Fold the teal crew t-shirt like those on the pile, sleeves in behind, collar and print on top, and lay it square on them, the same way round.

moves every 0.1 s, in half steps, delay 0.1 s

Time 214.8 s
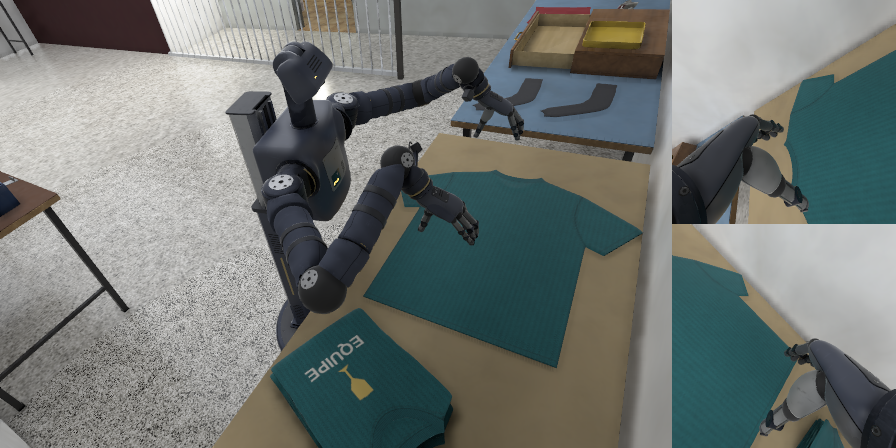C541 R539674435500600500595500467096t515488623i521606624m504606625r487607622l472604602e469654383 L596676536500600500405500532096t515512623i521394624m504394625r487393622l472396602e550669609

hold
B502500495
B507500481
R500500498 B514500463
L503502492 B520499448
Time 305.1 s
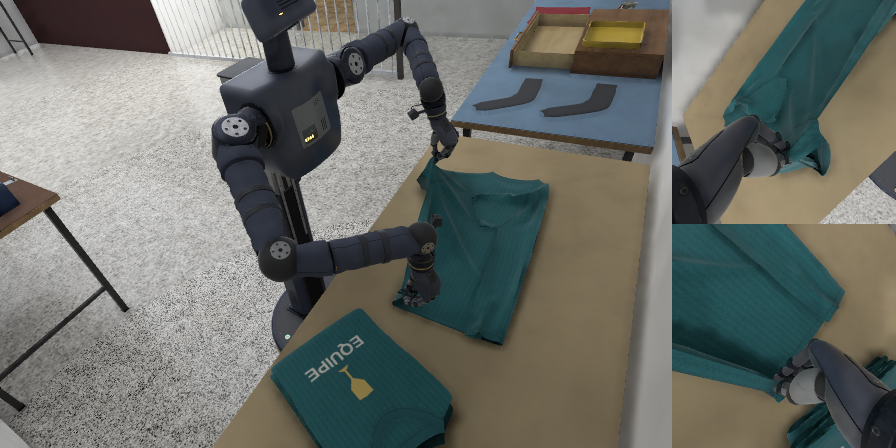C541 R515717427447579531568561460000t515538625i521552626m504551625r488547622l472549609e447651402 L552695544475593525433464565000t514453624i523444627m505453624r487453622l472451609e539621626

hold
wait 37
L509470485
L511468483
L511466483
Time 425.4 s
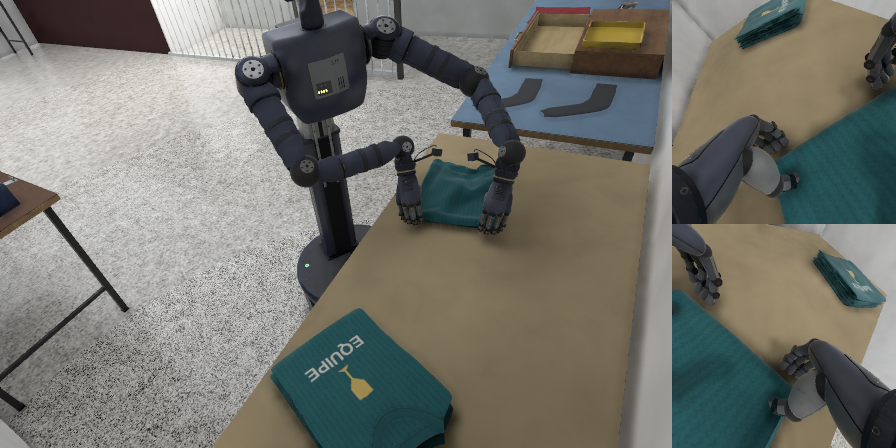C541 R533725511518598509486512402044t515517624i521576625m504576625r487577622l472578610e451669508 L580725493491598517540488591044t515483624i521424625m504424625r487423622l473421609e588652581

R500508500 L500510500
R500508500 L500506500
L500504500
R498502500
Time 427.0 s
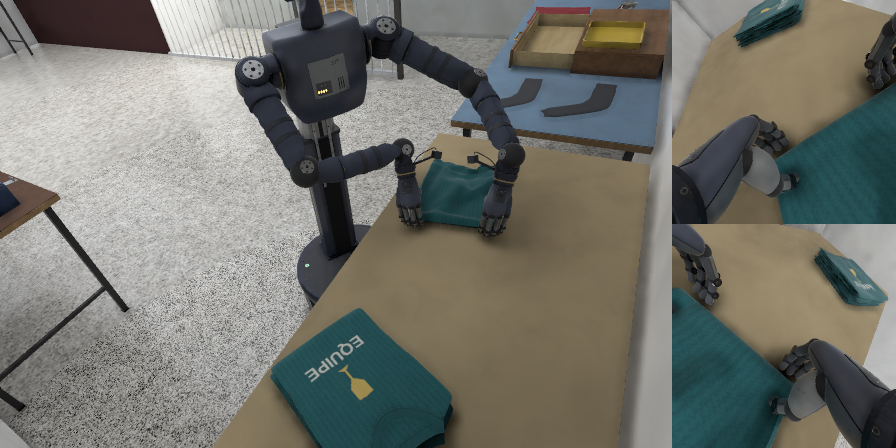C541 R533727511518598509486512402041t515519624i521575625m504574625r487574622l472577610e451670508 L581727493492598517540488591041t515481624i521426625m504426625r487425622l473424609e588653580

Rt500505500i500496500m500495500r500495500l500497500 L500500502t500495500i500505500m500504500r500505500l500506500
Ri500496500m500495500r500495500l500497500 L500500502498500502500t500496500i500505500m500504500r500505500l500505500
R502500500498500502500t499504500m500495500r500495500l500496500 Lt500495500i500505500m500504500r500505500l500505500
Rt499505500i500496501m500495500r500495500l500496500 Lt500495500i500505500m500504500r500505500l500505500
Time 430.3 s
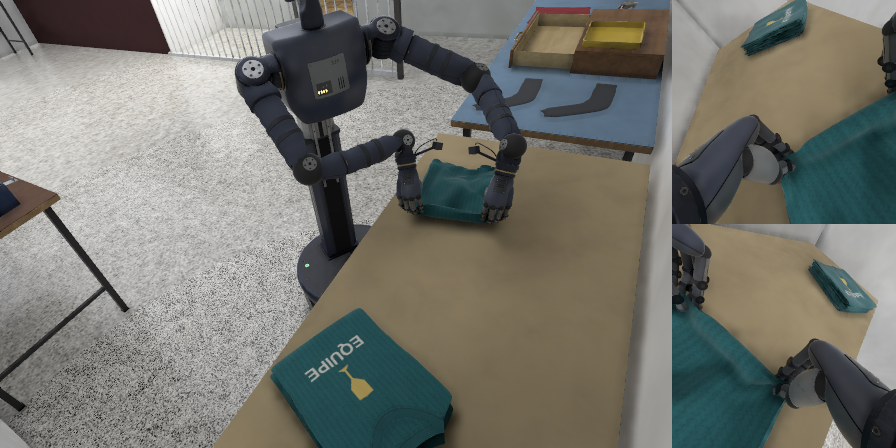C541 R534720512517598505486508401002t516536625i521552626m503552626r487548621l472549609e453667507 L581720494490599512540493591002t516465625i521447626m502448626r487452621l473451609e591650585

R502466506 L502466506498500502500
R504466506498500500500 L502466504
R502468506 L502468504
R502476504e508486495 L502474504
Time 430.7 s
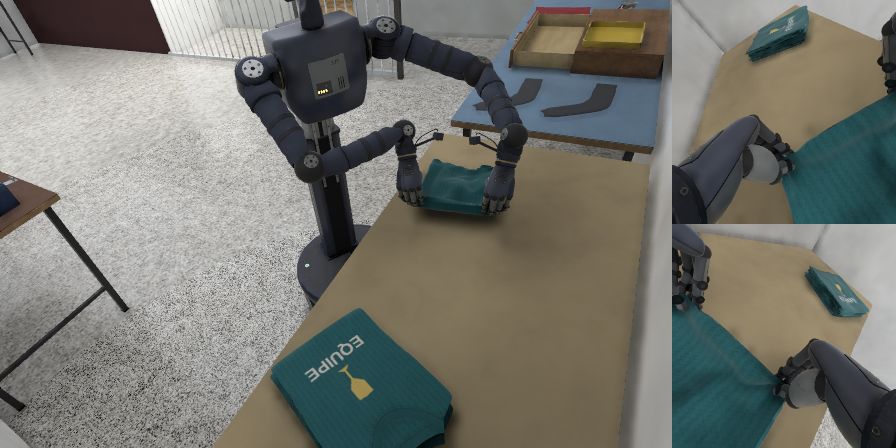C541 R534712514516599504486506401002t516536625i521552626m503552626r487548621l472549609e455665507 L581713496489599511540494591002t516465625i521447626m502448626r487452621l473451609e593647588

R500484502500500502500 L500482504498500500500
R500492500
L500498500
hold
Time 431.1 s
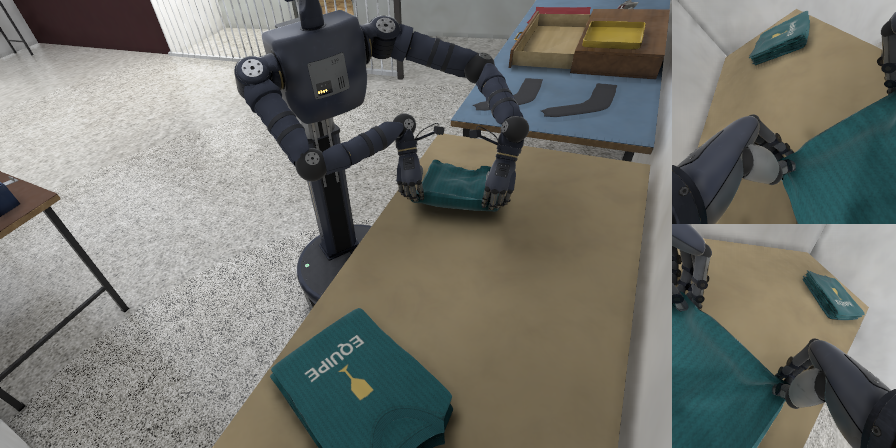C541 R534709514515599503486505401002t516536625i521552626m503552626r487547621l472549609e457663506 L582709496489599510540495591002t516465625i521447626m502448626r487452621l473451609e594646590

hold
hold
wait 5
R500496502 L500496500
R500492502498500500500 L500492500
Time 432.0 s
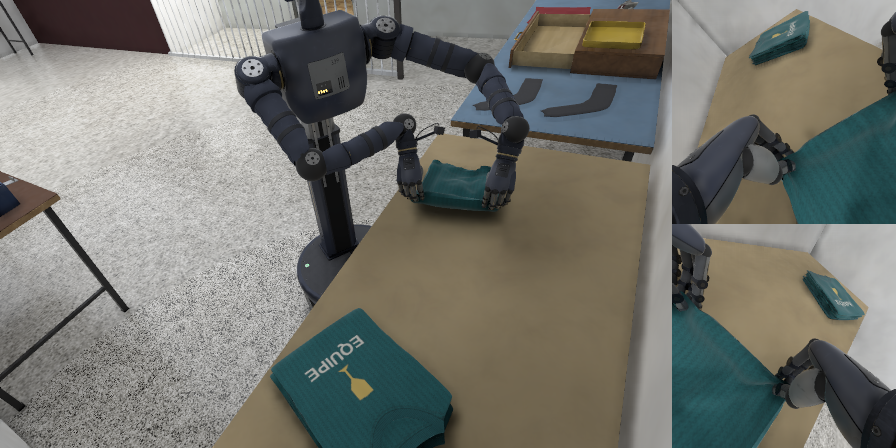C541 R534709514515599503486505401002t516536625i521552626m503552626r487547621l472549609e457663506 L582709496489599510540495591002t516465625i521447626m502448626r487452621l473451609e594646590

R500488502 L500488502
R500486502e507484490 L500486502498500500500
R500482502498500500500e509476487 L502482502498500502500
R500478502e509476489 L502480502498500502500
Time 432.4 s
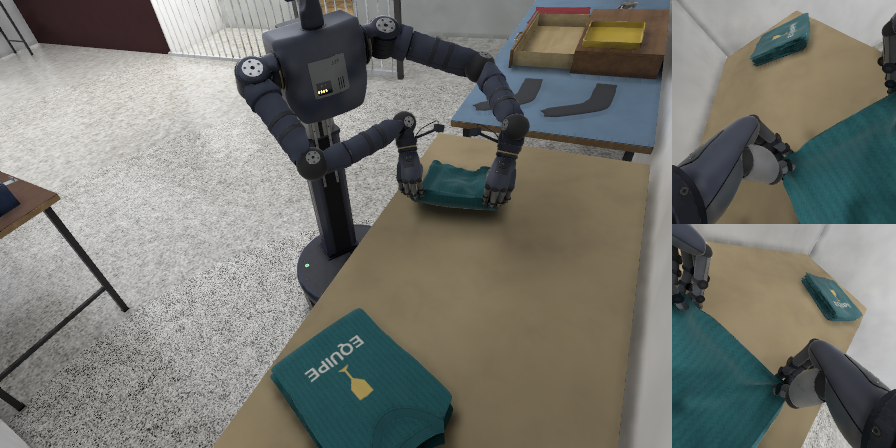C541 R534707514515599502486504401002t516536625i521552626m503552626r487547621l472549609e457661505 L582707496489599510540496591002t516465625i521447626m502448626r487452621l473451609e595645590

R500476502498498502500e508482495 L500476502
R500472502e510484497 L500472504498500502500
R502470504498500502500e515474493 L500468504496500502500
R502466504496500502500e519462489 L500466502496500502500
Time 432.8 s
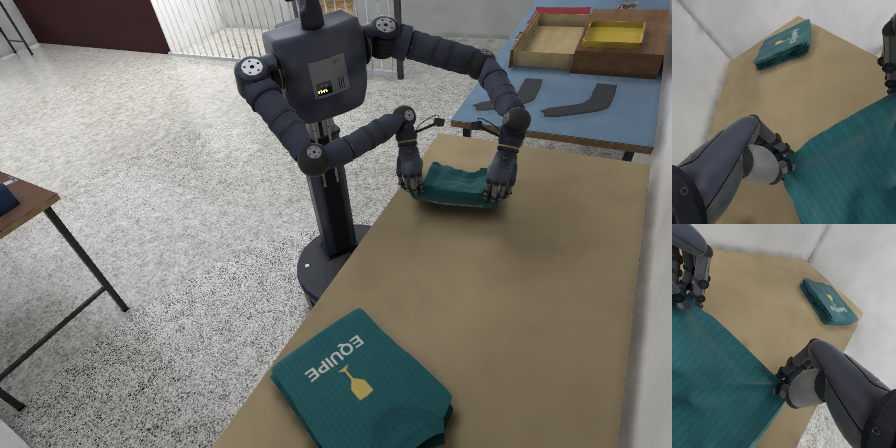C541 R534702515515599500486502401002t516536625i521552626m503552626r487547621l472549609e459657504 L582702497488599508540498592002t516465625i521447626m502448626r487452621l473451609e596643592

R500462502494500502500e515464489 L502462502496500502500
R500460502496500502500e515464491 L500460502496502502500
R500456502496500502500e517464493 L500456502494500502500
R500452502494500504500e519452491 L500452502494500502500
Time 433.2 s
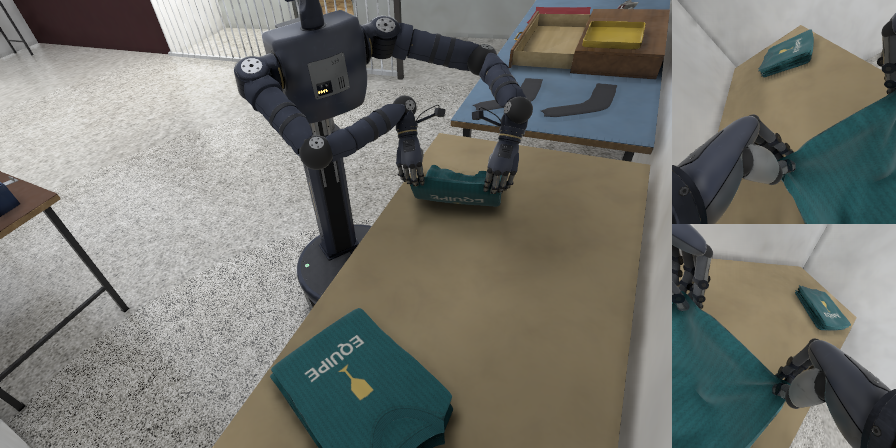C541 R535694515514599497486499401002t516536625i521553626m503552626r487547621l472549609e462650501 L582694497487599505541501591002t516465625i521447626m502448626r487452621l473451609e597640594

R500450502494500504500e519436487 L500450504494500504500m503514492
R500450502494500504500e521428490 L500450502494500504500
R498450502494500504500e519424491 L500450502494500504500
R498450502494500504500e516426495 L498450500494500504500m499515492
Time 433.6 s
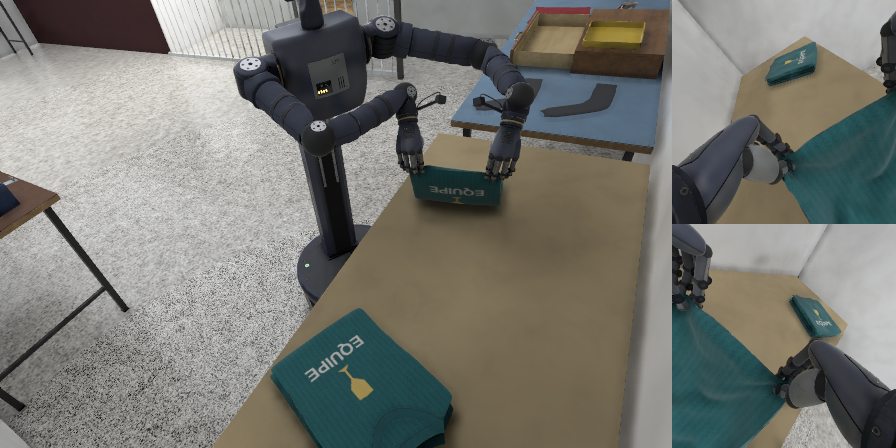C541 R535683515511599492486494401002t516536625i521553626m503552626r487547621l472549609e467637499 L582683498485599500540506591002t516464625i521447626m506447626r487452621l473451609e599637597

R498448500494500502500e514432499 L498450500492500501500
R498448500492500501500e510438501 L500448500492500501500
R498448498492500503500e510436503 L498448500492500503500
R498450498494498504500e506434504 L498448500492498503500
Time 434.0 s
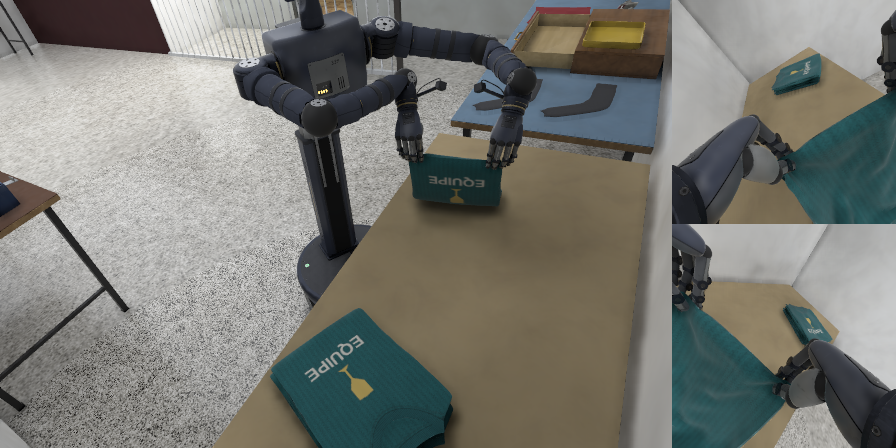C541 R534672515510599487486488402002t516536625i521553626m503552626r487548621l472549609e469622499 L582672497483598494540512591002t516464625i522447626m505447626r487452621l473451609e600634600

R496450496494498504500e504440504 L498450500494498504500e504488506
R494448496492498503500e502444506 L496450498494498504500e503480508
R494450496492498503500e503444510 L494450498492498503500
R494452496492498503500e497448508 L496452498492498503500
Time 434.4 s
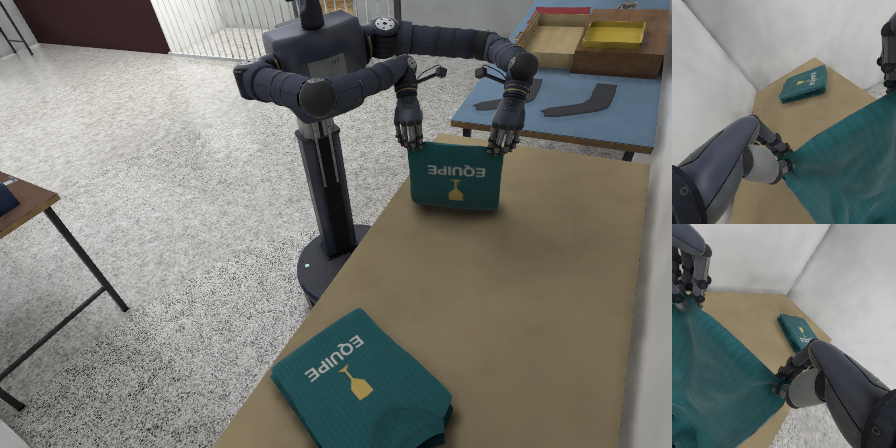C541 R534661514508598481488482402002t516536625i521553626m503552626r487548621l472549609e470609500 L581661497481597489539518590002t516464625i522447626m505447627r487452621l473451609e600631601

R494452494492498503500e495452508 L498452498492498503500
R495454492492498503500e493454508 L496454498492498503500
R493452489492496503500e490456505 L494454498492496501500
R489450487492494503500e482460499 L492452497492494501500
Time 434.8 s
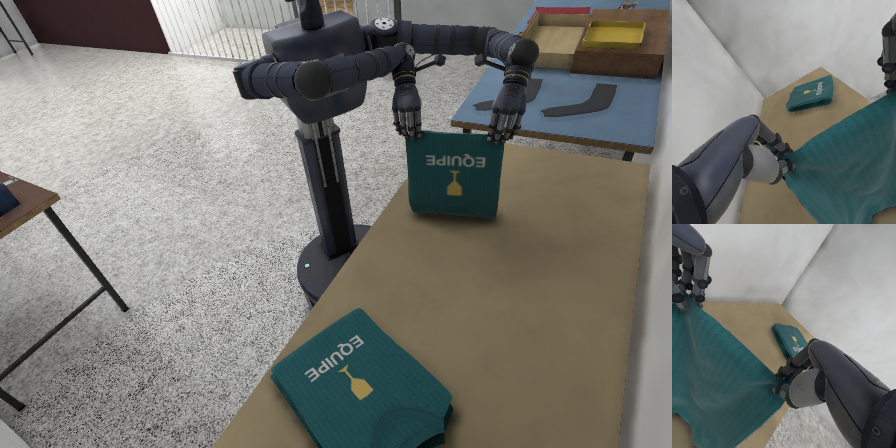C541 R533651513506597475490476403001t516536625i521553626m503552626r487547621l472549609e469598501 L581651496479596482537525590002t516464625i522447627m505447627r487452621l473451609e601629602

R485450483492492501500e476464494 L488450499492492503500
R484452479492488501500e469464490 L488450499490488503500
R482454477490486503500 L488452499490486501500
R478454474490486503500 L486454499492486501500
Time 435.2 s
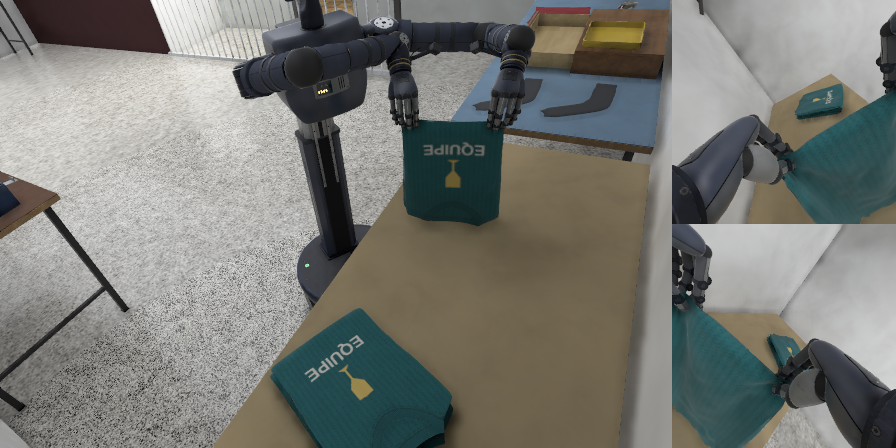C541 R530641509506595470497470405001t517536625i521553626m503552626r487547621l472549609e464590500 L579641495478594475530531590002t516464625i522447627m505447627r487452621l473451609e602626604

R478458472492486501500 L484460499492486501500
R478464468494484500500e447460488 L482462497492484501500
R476470468494484500500e444450496 L482468497494484502500
R476474470494484502500e444452500 L480474498494484502500
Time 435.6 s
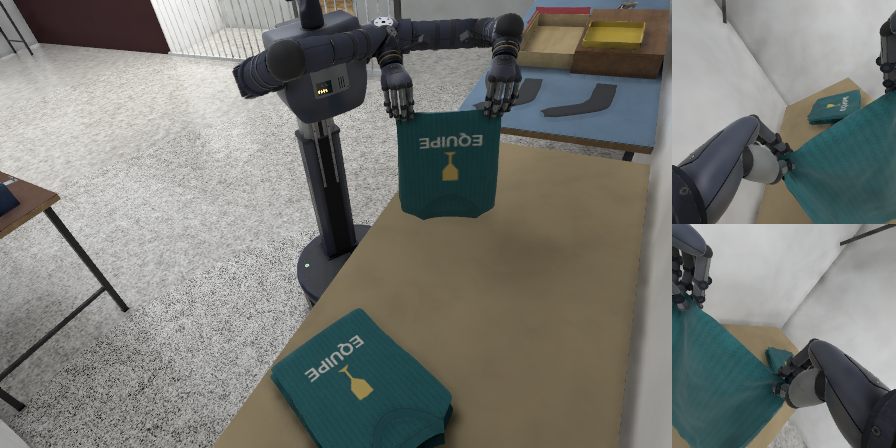C541 R526633504508593465506465407001t517537625i521553627m503552626r487547621l472549609e455583498 L576633495480593468521536591002t516464625i522447627m505447627r487452622l473451609e602624606

R476476470494484502500e442470492 L480480498494484500500
R476480468496484500500e441486484 L478482498496484500500
R476482466496482500500t504545474 L476482496496482500500
R475484464496482500500 L472484496496482500500
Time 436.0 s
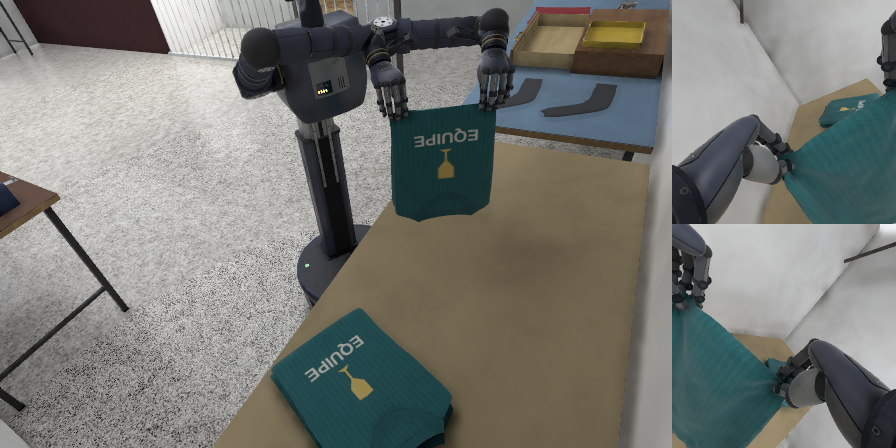C541 R521627496512592462519460410001t518537625i521554627m503552626r487547621l472549609e442576496 L572627494485591461509541591002t515464625i522447627m505446627r487452622l473451609e602622606

R471484462496482500500 L470484498496482500500
R471484462496480500500 L470484498496480500500
R471486462496480500500 L468486498496480500500
R471488462496480500500e421526480 L464488497496480500500
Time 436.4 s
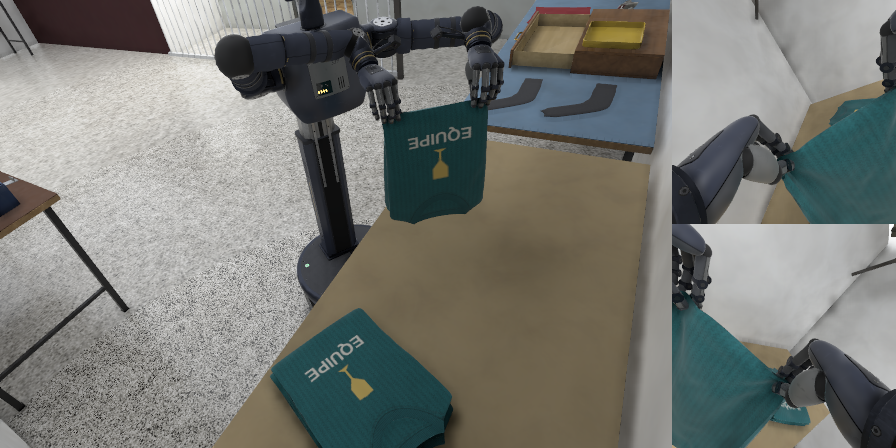C541 R515623488517591461532458415001t518537625i521554627m503552626r487547621l472549609e427576492 L566623493491590456496543590002t515464625i522447626m505446627r487452622l473451609e602621604

R471488460496478500500e421530484 L464488497498478500500
R471488458498478498500e420526492 L462488495498478500500
R473490460498480498500 L462490495498480498500
R475492464498480498500 L464492497498480498500
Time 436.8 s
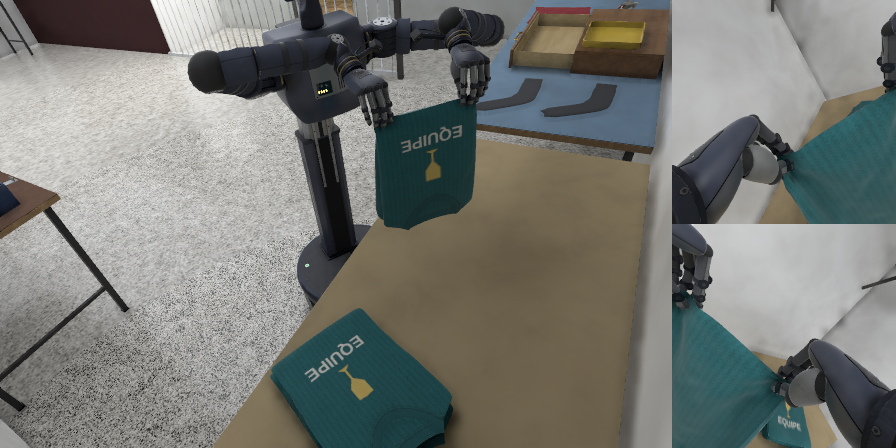C541 R510621480523590462543456421001t518538625i521554627m503552626r487547621l472549609e410582489 L560621492497589454483545588002t514463625i522447626m505446627r487452622l473451609e601620596

R476494466498482500500 L466494497498482500500
R478496468498484500500 L468496498498482500500
R482496471500484500500 L470496498500484500500
R484496475500486498500 L472496496500486500500
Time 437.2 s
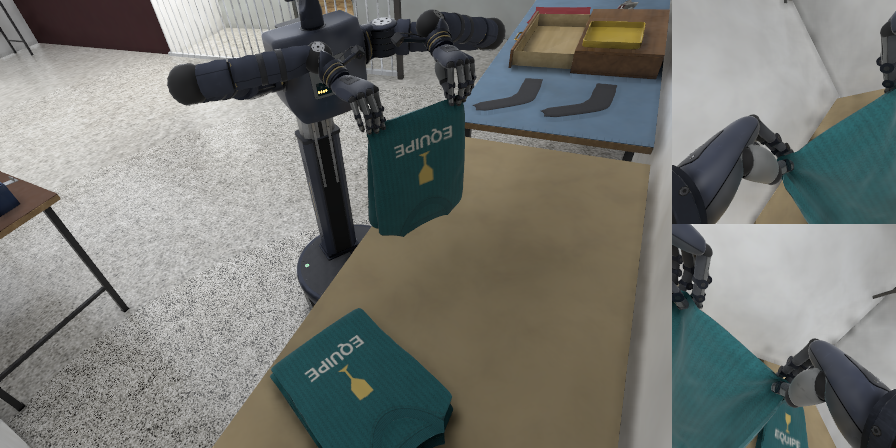C541 R505620471529589465554454430000t519538625i521555627m503552626r487547621l472549609e397587489 L551620491505588452470547583002t514463625i522447626m505445628r487452622l473451609e598618586

R486498477500488498500 L474498496500488498500
R487498481500488500500 L478500498500488498500
R489498483500490500500 L482498499500490500500e486486471
R491498487500492500500 L486498499500492500500t508455474
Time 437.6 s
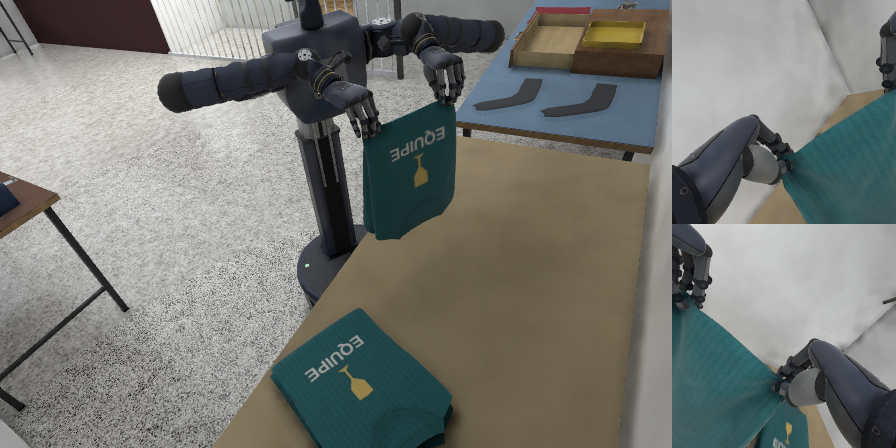C541 R502619466533589468561454435000t519538625i521555627m503552626r487547621l472549609e390591490 L546619491510588453462547580002t513463625i522447626m505445628r487452622l473451609e595617577

R493500489500494500500 L488500499500494500500
R495500492t503545473i497470485m502484491 L490500499500496500500
R498498496500498500500m502484492
R500498500
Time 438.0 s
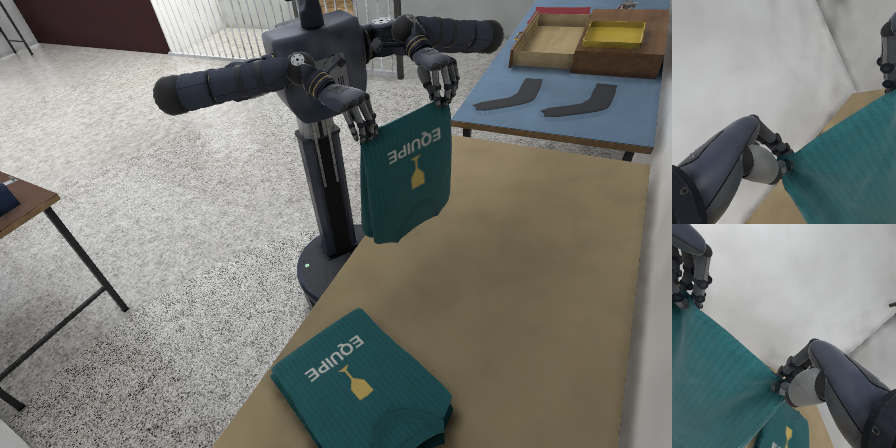C541 R500619464534589470564454438000t519538625i521555627m503552626r487547621l472549609e387592490 L544619490512588453459547578002t513463625i522447626m505445628r487452622l473451609e593615572

Ri497469485
Rm502484491
hold
Rm502484491
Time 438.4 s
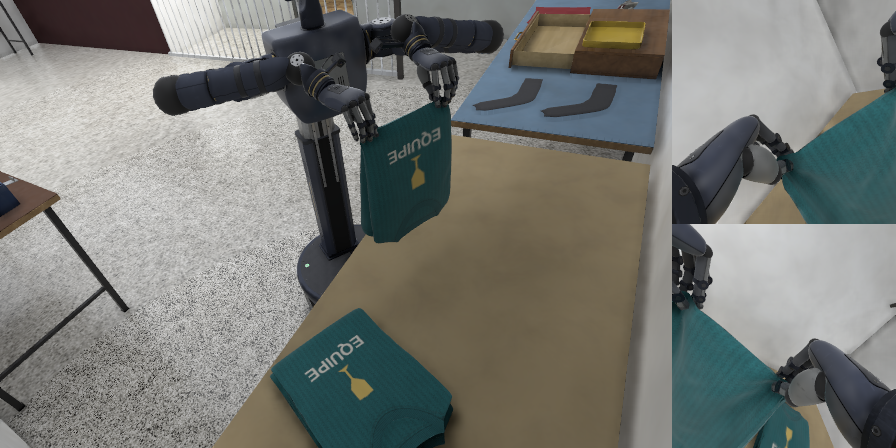C541 R500619464534589470564454438000t519538625i521555627m503552627r487547621l472549609e386592490 L543619490512588453458547578002t513463625i522447626m505445628r487452622l473451609e593615572

hold
hold
hold
hold
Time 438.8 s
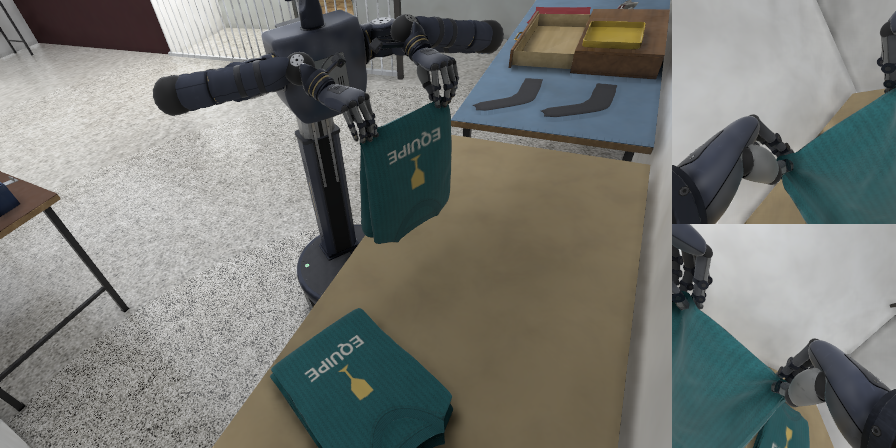C541 R500619464534589470564454438000t519538625i521555627m503551627r487547621l472549609e387592491 L543619490512588453458547578002t513463625i522447626m505445628r487452622l473451609e593615572

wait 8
B500500499
B501500494
B503500485
B505500476
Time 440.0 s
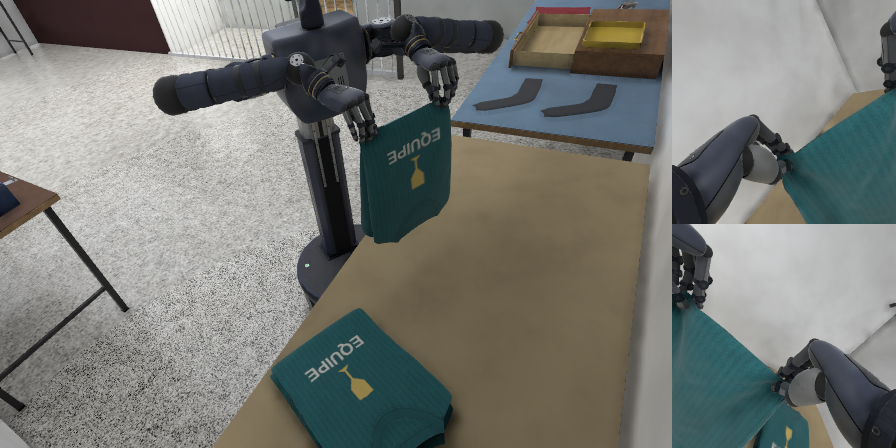C541 R499619464534589470564454438000t519538625i521555627m503551627r487547621l472549609e386592491 L543619490512588453459547578002t513463625i522447626m505445628r487452622l473451609e593615571

R494500498 L496500498 B507500468
B508500460
B510500452
R498500500 L498498500 B511499444
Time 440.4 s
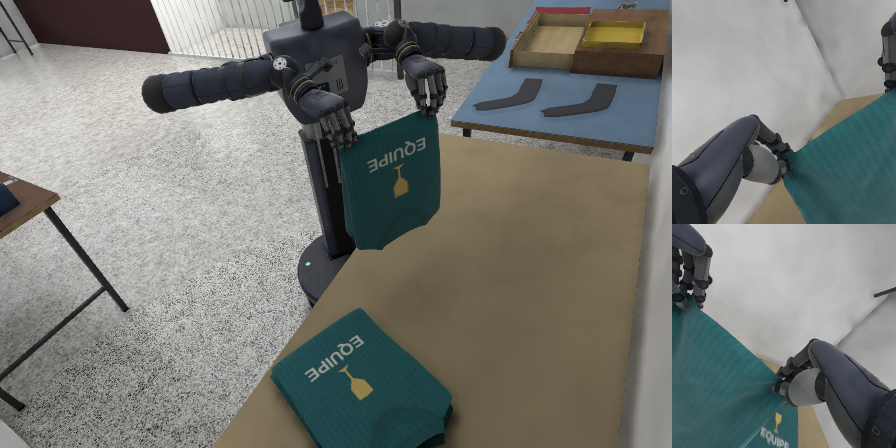C541 R486619458531589466557454432000t519538625i521555627m503552627r487547621l472549609e376592497 L532619479507588452467547582002t513463625i522447626m505445628r487452622l473451609e590615556

B512499437
B513499432
L496500500 B514499428
B514499424
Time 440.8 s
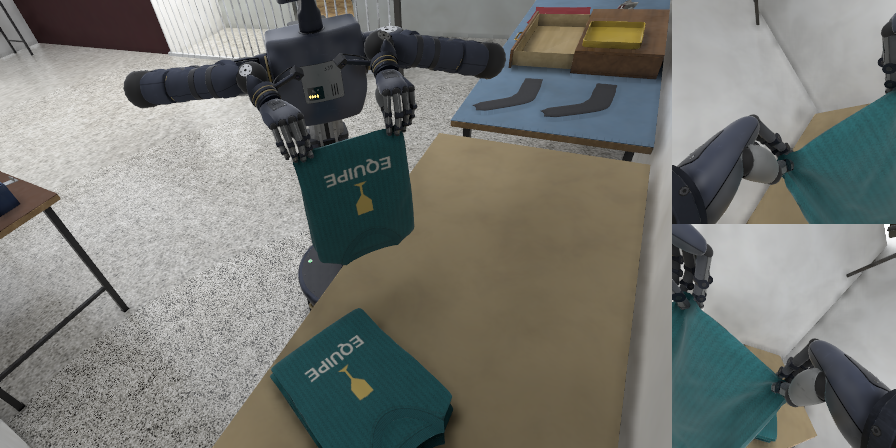C541 R460619451524589461543454422000t519538625i521554627m503552627r487547621l472549609e359592510 L509619463498588452483547586002t514463625i522447626m505445628r487452622l473451609e580615527

R498498502m502484491 B514499421
B514499419
B515499420
B515499421
